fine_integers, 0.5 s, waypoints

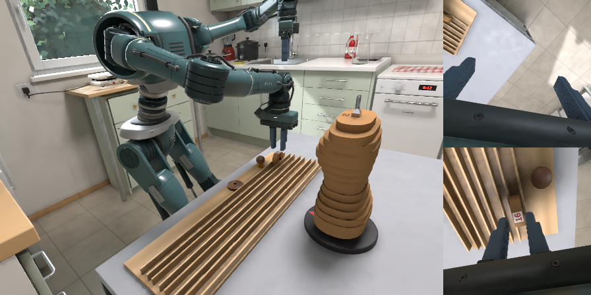R 461 -81 82, 0 0 -100, -92 39 0, 24. L 463 176 343, 0 0 -100, 0 100 0, 110. Base. Camera 517 -852 433, -29 86 -41, 96 28 -8
46100,-8149,8234,-17315,26210,-15,2375,46296,17594,34270,-2,31415,0,11000,0,0,0

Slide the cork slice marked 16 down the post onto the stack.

46048,-7990,5686,-17318,26214,-24,2375,46294,17594,34260,-1,31417,1,11000,-4,-4,0
